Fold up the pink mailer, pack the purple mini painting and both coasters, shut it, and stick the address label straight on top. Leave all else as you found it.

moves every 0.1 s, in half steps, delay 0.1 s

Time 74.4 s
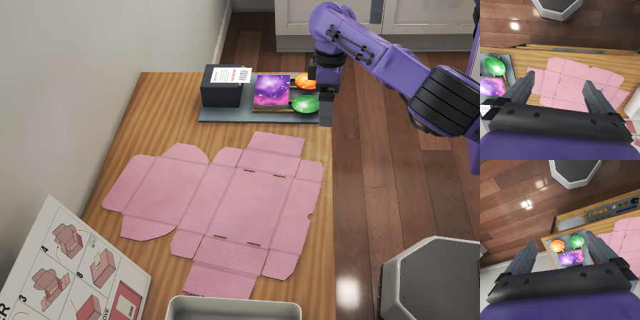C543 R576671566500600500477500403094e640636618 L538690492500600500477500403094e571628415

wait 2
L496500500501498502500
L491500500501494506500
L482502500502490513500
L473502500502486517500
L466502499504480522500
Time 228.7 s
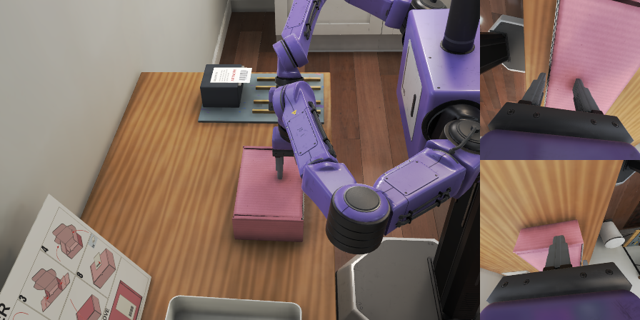C543 R514719508486592463599511488000e554657607 L516722472501600507401500510054e543668385

R465468649530512552540e591496580 L475476365537500497500
R462494662530512552523e597524583 L469486366536500496500
R465512667530514552500e606544583 L458510380536500496500
R469516667529514550500 L453532401536500496500
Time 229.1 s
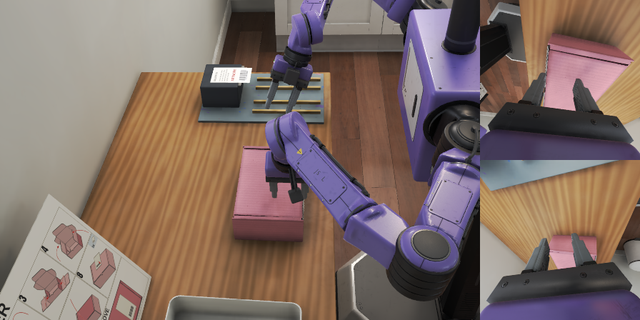C543 R508714535454587482588544486045e570659620 L511718448503595531401500510054e565673369

R472518668529512544500 L463542436526500498500
R470518669529510535500 L479538466
R470520669527510531500 L493530490
R473518661523508533500 L499526498
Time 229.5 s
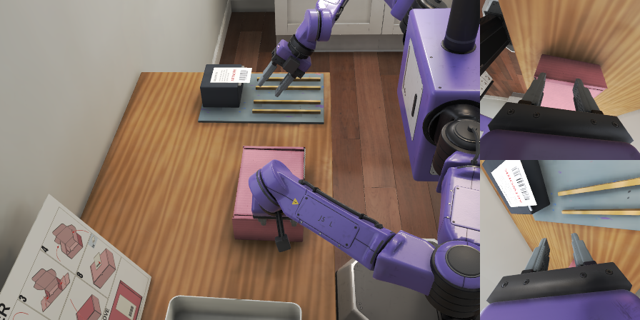C543 R503716559436577496577563489045e590668630 L506724440504591542401500510054e571674367

R482514616517506525500 L500518500
R492506564
hold
hold
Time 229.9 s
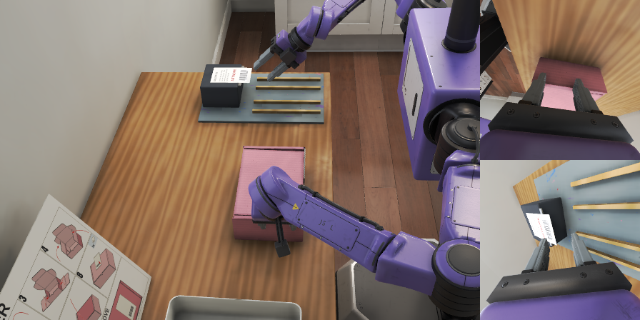C543 R501718577427568505568573493045e602674631 L506725440504590543401500510054e571675367

R498502501501500502500
hold
hold
hold
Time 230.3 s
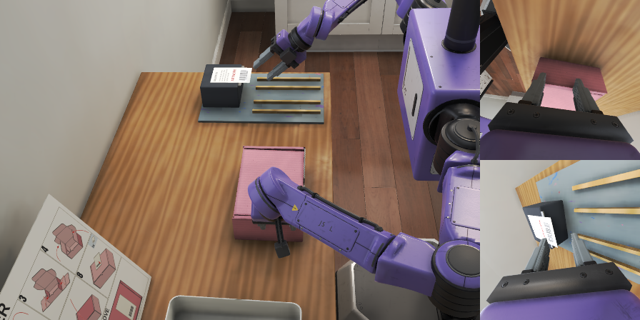C543 R501719577427568505567574493045e603674631 L506725440504590543401500510054e571675367

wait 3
R497500499
hold
hold
R484510504503504510500
R470518508504506521500
R458520510504504522500
R453514508
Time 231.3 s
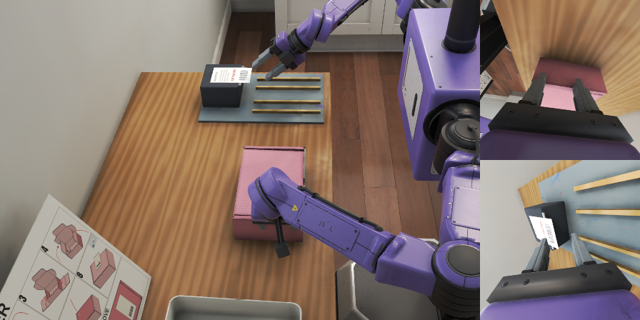C543 R498720578423563507562578493045e600674631 L506725440504590543401500510054e571675367

R449506505
R451504504
R463502503
hold
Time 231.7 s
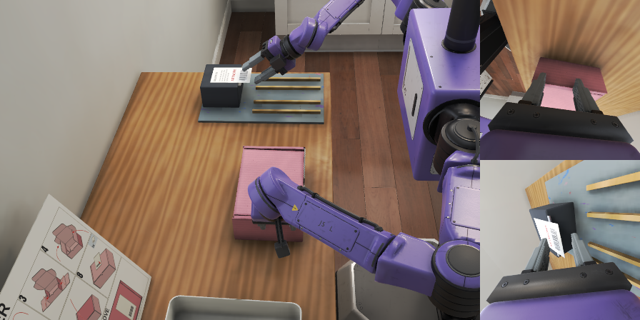C543 R490722580420559508559581493045e594673631 L506725440504590543401500510054e571675367

hold
R497500499
hold
hold
R499500498500500500460
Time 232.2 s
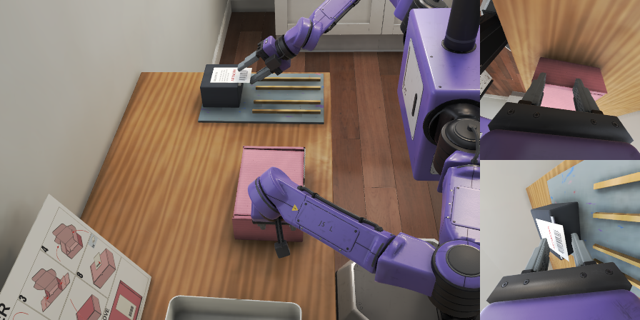C543 R489722580420559508559581493045e594672630 L506725440504590543401500510054e571675367

R499500498500500500460
R499500498500500500473
hold
R496508500
